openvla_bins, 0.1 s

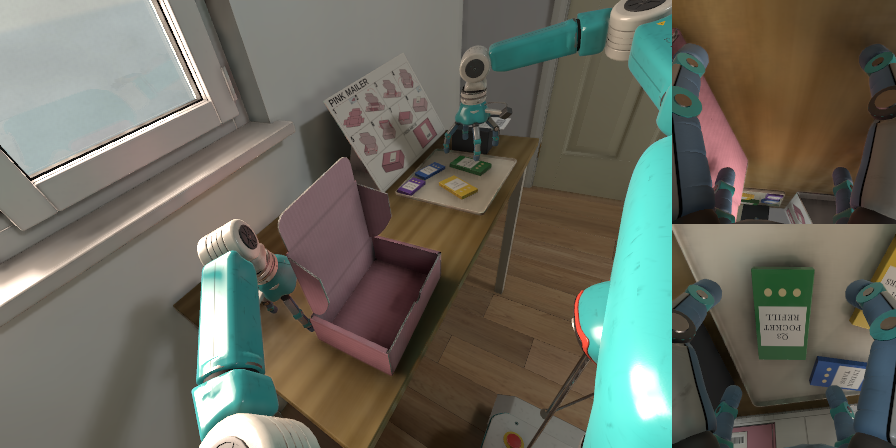R 375 -218 897, 21 76 61, -98 11 19, 112, tips 0 -63 123, 63 0 123, 0 62 123, -63 0 123. L -67 140 649, 44 49 75, -85 49 18, 126, tips 0 72 123, 73 0 123, 0 -73 123, -73 0 123. Base. Camera 1273, -20 -76 -61

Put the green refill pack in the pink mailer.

128 128 128 128 128 128 227 128 128 128 128 128 128 128 128 128 128 128 128 128 128 128 128 128 128 255 128 128 128 128 128 128 128 128 128 128 128 128 128 128 128
